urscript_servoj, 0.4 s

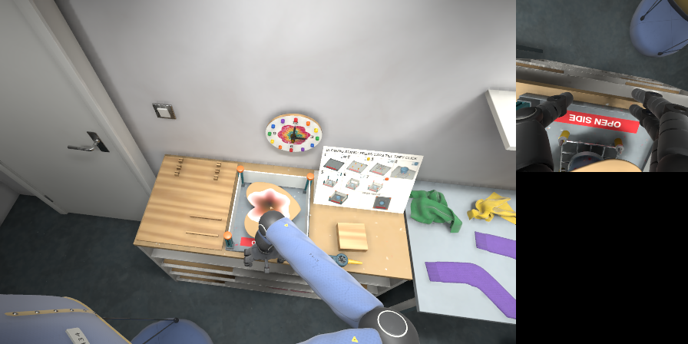R joints 84 43 -112 112 -67 -14 35, 634 -231 73, 0 0 -100, -53 85 0, 99, tips 0 -62 177, 15 60 178, -15 61 178. Torso joints 860. Base. Camera 334 -393 1312, 44 28 -85, 53 -85 0
servoj([1.4644, 0.7576, -1.9633, 1.9505, -1.1624, -0.2416, 0.6043])
rq_move(89)
set_thumb([0.000, -0.062, 0.177])
set_index([0.015, 0.060, 0.178])
set_middle([-0.015, 0.061, 0.178])
set_torso([0.860])
set_base([0.000, 0.000, 0.0000])

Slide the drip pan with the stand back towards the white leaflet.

servoj([1.4242, 0.7298, -1.9860, 1.8889, -1.1107, -0.2617, 0.5658])
rq_move(88)
set_index([0.015, 0.061, 0.178])
set_torso([0.857])
